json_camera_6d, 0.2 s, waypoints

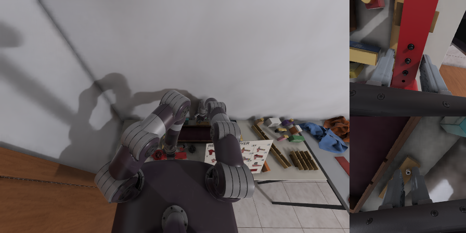R 215 41 1053, 0 55 83, -72 -58 39, 16. L -22 264 812, 2 56 83, 1 83 -56, 44. Base. Head 0 56. Camera 1716, 0 -56 -83
{"right": {"position": [0.215, 0.041, 1.053], "rotation": [-0.698, 0.597, -0.395, -0.716, -0.582, 0.386], "gripper": 0.016}, "left": {"position": [-0.022, 0.264, 0.812], "rotation": [1.000, -0.016, -0.013, 0.006, 0.826, -0.563], "gripper": 0.044}, "base": [0.000, 0.000, 0.000], "head": [-0.001, 0.978]}

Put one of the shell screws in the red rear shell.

{"right": {"position": [0.215, 0.050, 1.068], "rotation": [-0.708, 0.588, -0.392, -0.707, -0.587, 0.395], "gripper": 0.016}, "left": {"position": [-0.022, 0.266, 0.814], "rotation": [1.000, -0.014, -0.011, 0.005, 0.826, -0.564], "gripper": 0.044}, "base": [0.000, 0.001, 0.000], "head": [-0.005, 0.976]}
